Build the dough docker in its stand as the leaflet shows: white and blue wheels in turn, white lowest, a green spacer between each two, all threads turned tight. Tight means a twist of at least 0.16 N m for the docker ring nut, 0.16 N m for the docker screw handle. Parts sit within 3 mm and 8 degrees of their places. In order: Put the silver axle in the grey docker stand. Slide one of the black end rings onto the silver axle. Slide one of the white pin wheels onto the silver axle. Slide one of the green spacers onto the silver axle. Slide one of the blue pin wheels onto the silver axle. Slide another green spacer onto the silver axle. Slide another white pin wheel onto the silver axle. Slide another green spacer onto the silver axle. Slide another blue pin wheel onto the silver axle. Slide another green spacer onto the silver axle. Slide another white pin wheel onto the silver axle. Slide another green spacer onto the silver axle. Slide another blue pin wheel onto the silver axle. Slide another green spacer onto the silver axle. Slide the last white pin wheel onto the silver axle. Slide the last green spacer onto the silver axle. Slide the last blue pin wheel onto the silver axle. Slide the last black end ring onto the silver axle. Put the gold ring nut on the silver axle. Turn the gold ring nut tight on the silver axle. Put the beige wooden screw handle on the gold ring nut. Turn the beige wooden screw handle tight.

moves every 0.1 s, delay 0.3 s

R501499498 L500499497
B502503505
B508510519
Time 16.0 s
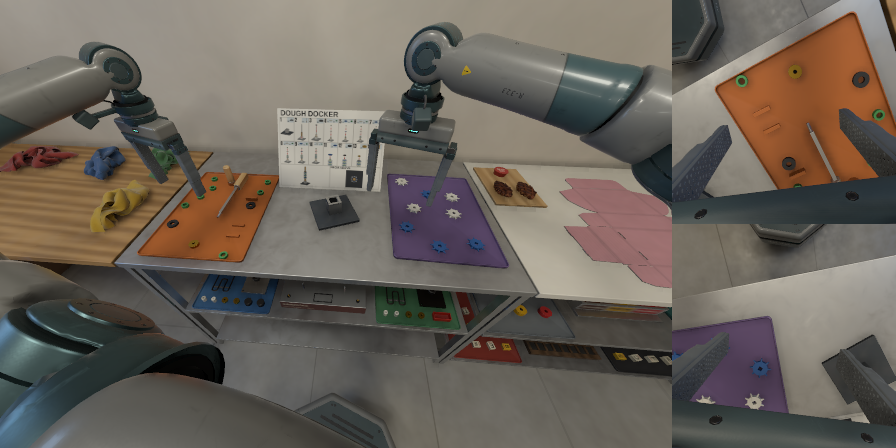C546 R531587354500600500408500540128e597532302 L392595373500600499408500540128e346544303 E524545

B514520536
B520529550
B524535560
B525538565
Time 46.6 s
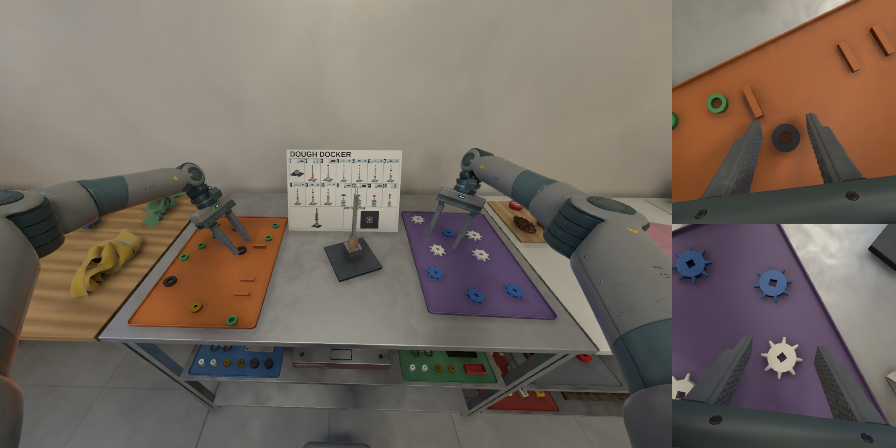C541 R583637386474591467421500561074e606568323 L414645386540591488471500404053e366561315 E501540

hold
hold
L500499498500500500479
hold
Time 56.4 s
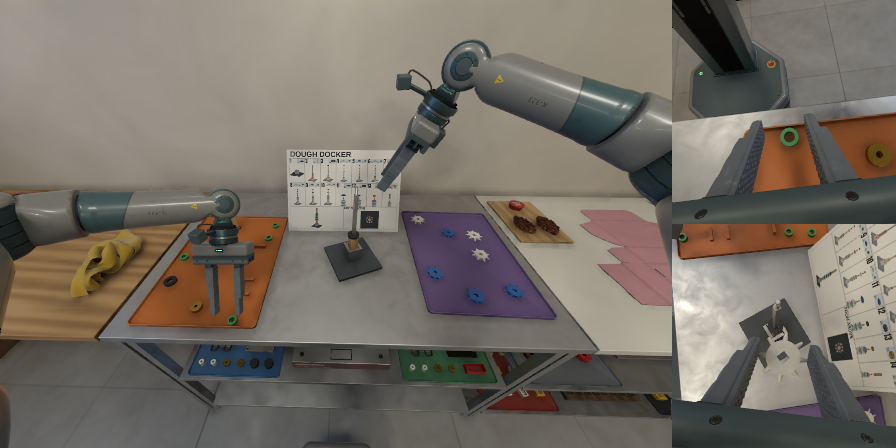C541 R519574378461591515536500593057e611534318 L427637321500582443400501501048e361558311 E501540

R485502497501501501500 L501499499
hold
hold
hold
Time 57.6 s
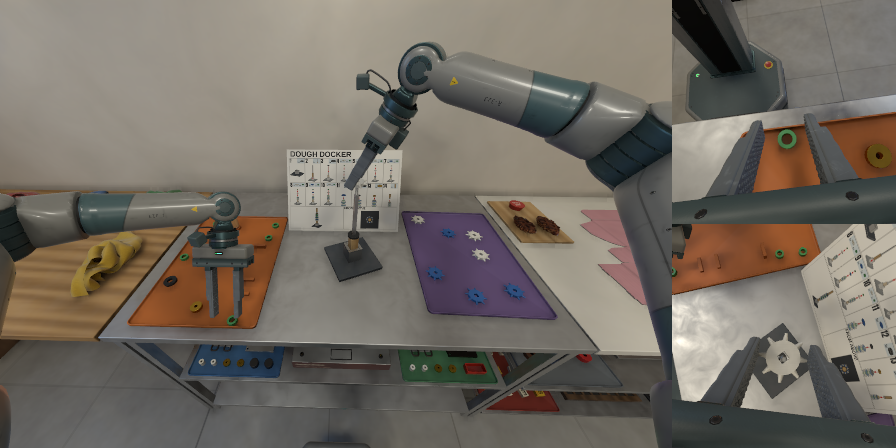C541 R506575379462591518542500591057e602532322 L426637321499582443400500501048e361558311 E501540

R502511499 L501521500
R501515499e501507501 L501521499
R501517499e501508501 L501517499
R501521498e501511502 L501511499
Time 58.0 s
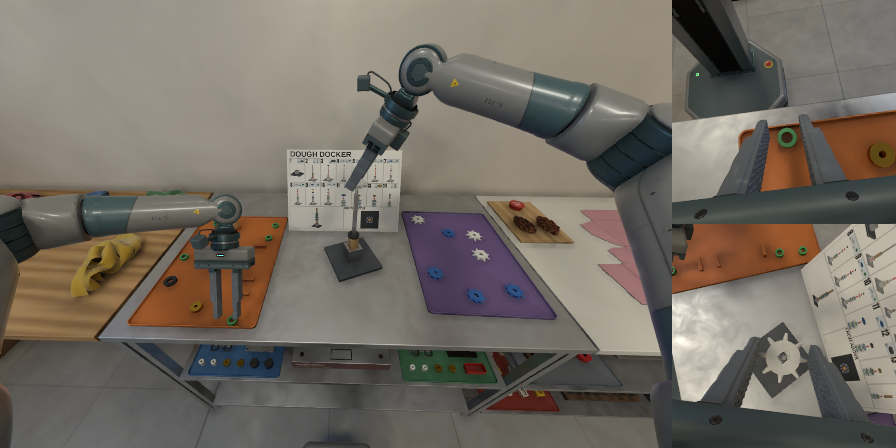C541 R506577379462591518542500591057e603534322 L427641321499582443400500501036e362561312 E501540

R501527498e503516502 L500506499
R501539499e503521503
R501551499
R500559499
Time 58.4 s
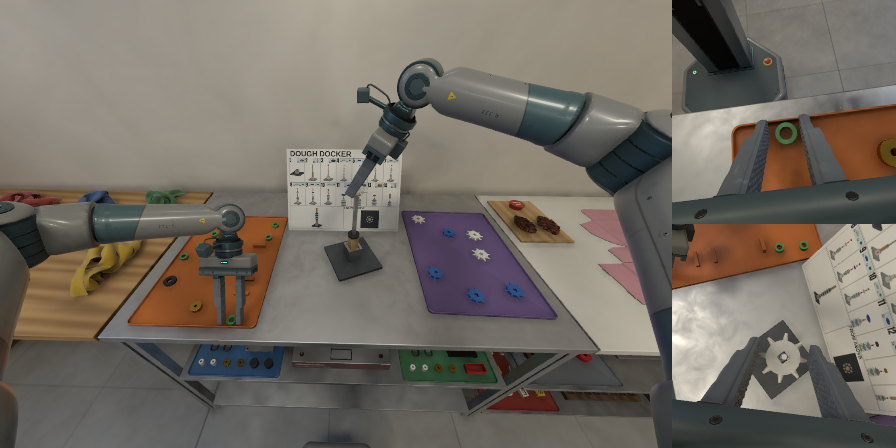C541 R507583379462591518542500591057e604536322 L427646321499582443400500501036e363563312 E501540

R500561499
R501558499
R501550499
R501536499
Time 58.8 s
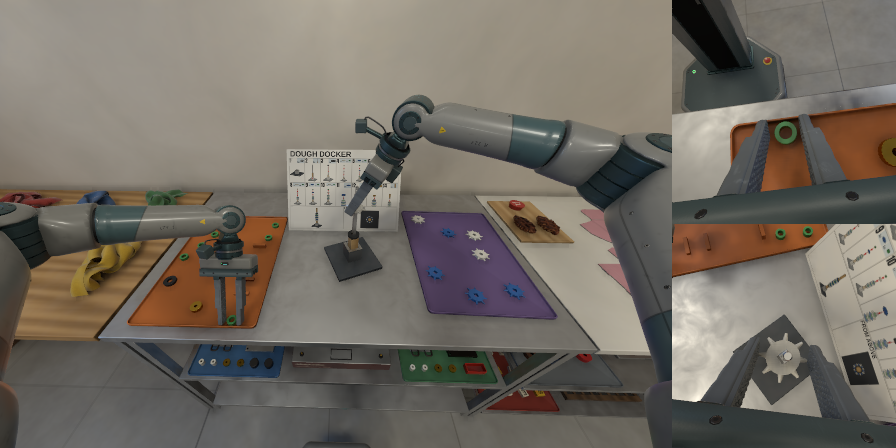C541 R507601379462591518542500591057e605546323 L427647322499582443400500501036e363563312 E501540

R500521499
hold
hold
hold
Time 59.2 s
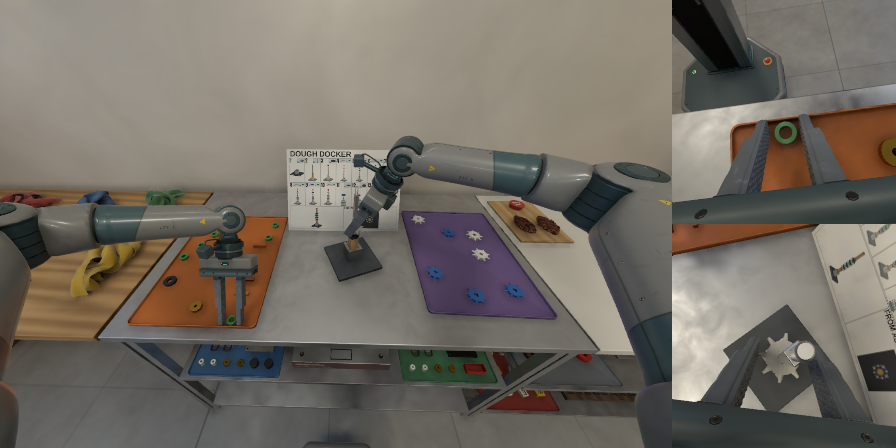C541 R506617379462591518542500591057e606555324 L427647321499582443400500501036e363563312 E501540

hold
R501499499500500500517 L501500499500500500485
hold
hold
hold
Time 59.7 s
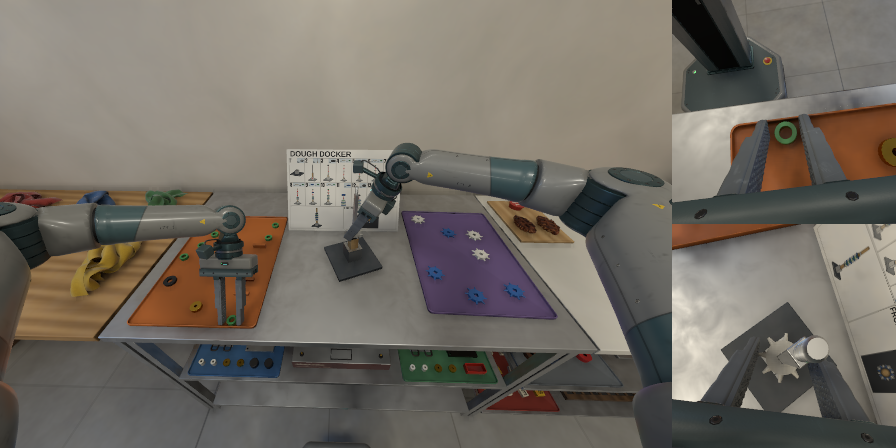C541 R506618379462591518542500591057e606555324 L427647322499582443400500501036e363563312 E501540

R503498497
R508497495
R519494491 L501497499
R533492487500499500500 L502490500
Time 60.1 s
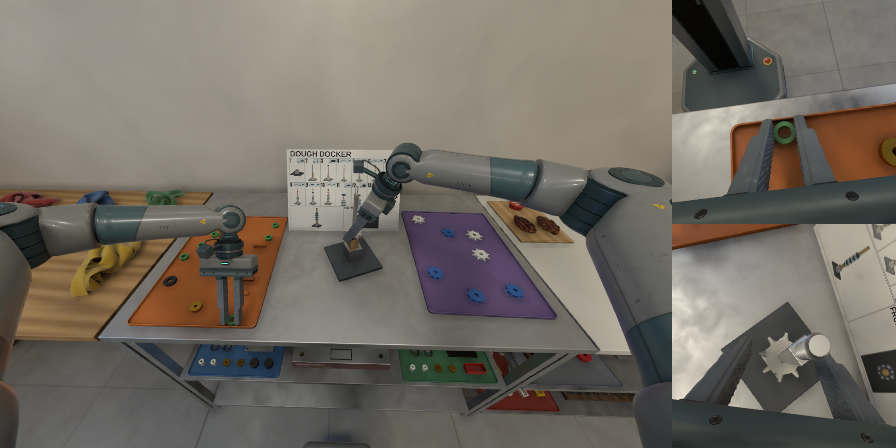C541 R507618379462591518542500591074e606555324 L427647322499582443400500501025e363563312 E501540

R547492483e538496475 L506477502500497500500
R558494480 L512462506500493500500e501481502
R565499479500498500500 L521449511500487500500
R569505481 L531440517500482500500
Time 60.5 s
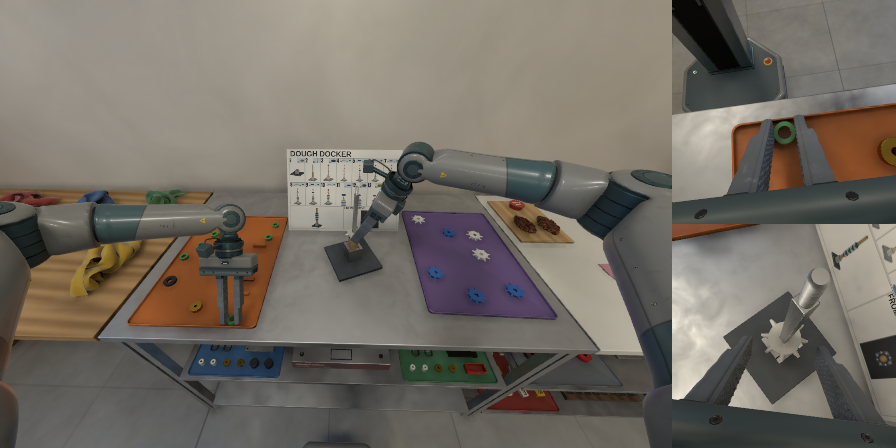C541 R516616375462591518541499591074e615554318 L427644322500582443400500501025e363562312 E501540

R569512483499498500500 L540437523500478500500
R568517485499498500500 L546438528499475500500e516472512
R566523486499498500500 L550441531499474499500e520472514
R564528487500498500500 L553443533500473499500e523472515
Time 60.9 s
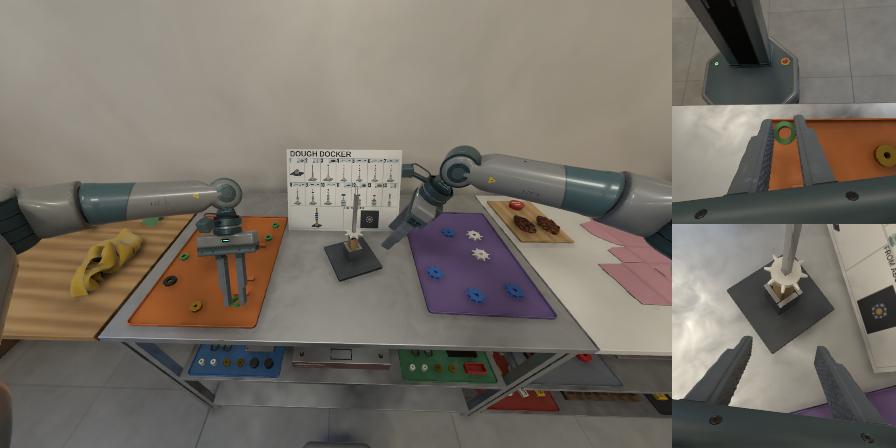C541 R539617369461590517539499592074e632556304 L436625328510582444402500482025e364553314 E501540

R558532488 L555446534500473499500e525473515
R549534490500499500500 L556447536500473499500
R536531492500499500500 L557450537500473499500
R523526495 L557452539500472500500
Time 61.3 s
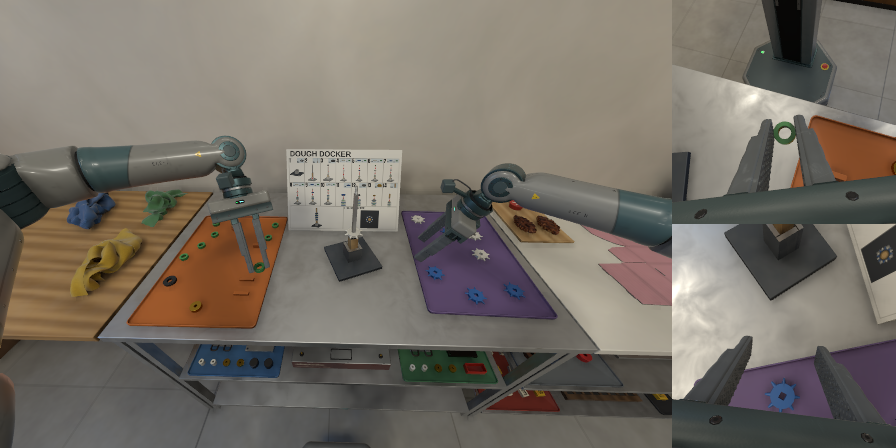C541 R561627365460590516537500593074e643560289 L454606339527582450412500452025e371543318 E501540

R511516497500499499500 L558455540501472500500
L559456541501473499500e537474514
R501502499 L561461541501473499500e541474514
L563466543501473499500e545476514
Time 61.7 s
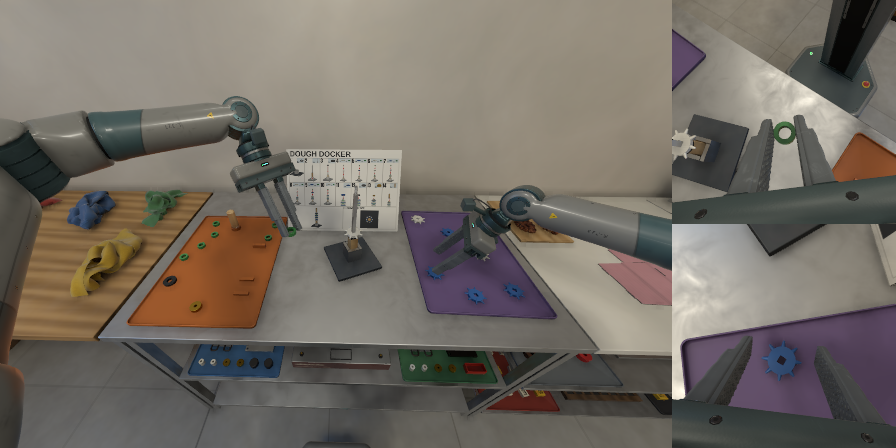C541 R571636363460590516536500593074e647564283 L474589353541582461432499426025e381534323 E501540

L561474542501475499500e547481514
L557482540501479499500
L546490533501484499500
L533497523501490500500
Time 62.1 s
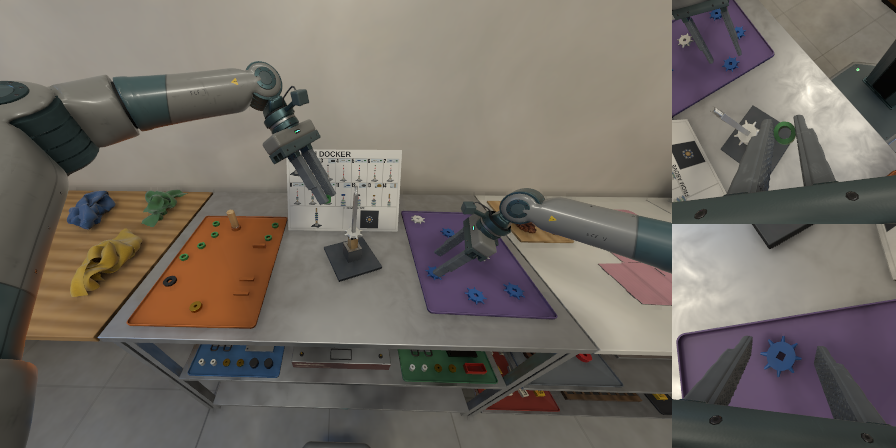C541 R571637363461591515536500593074e647565283 L495577368552582475458499409025e396525328 E501540

L518500514501494500500
L507501506
hold
hold
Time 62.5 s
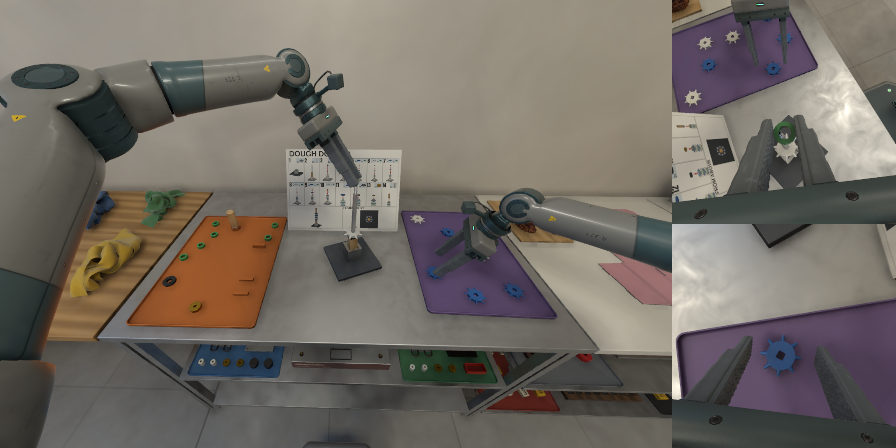C541 R571637363461591515536500593074e646564283 L509574377555582483472499404025e408523331 E501540

hold
hold
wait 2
R498498499 L497499498
R497498499
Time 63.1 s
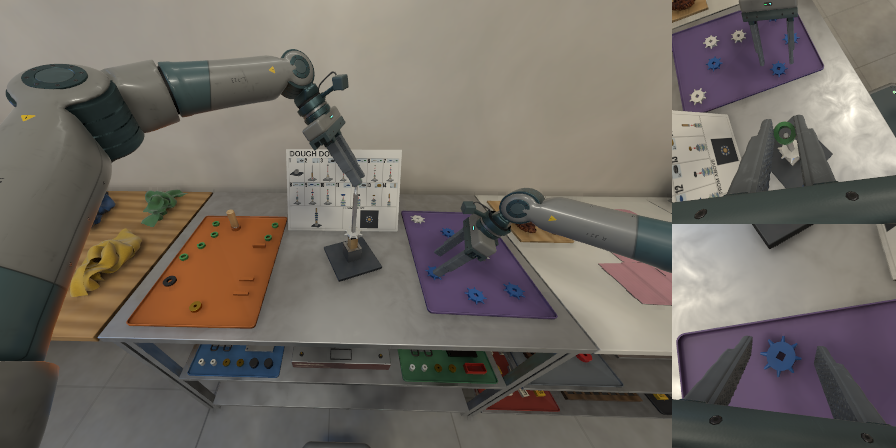C541 R571637363461591515536500593074e647564283 L509575378555582484473500404025e409523331 E501540

hold
R498499499
hold
hold
R499504499 L500501499
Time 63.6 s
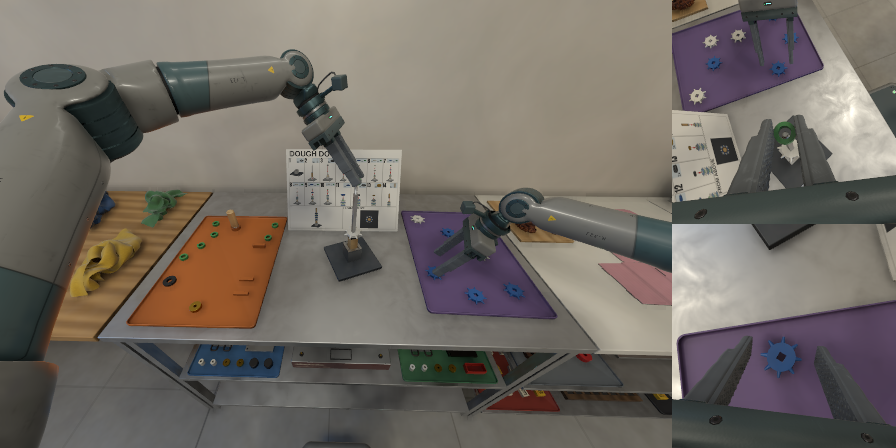C541 R571637363461591515536500593074e646564284 L509575378555582484473500404025e408523331 E501540

R499509499 L500503499
R498516499 L500507499
R498521499e497506504 L499511499501500499500
R498520499 L499514498
R499517499 L498516498
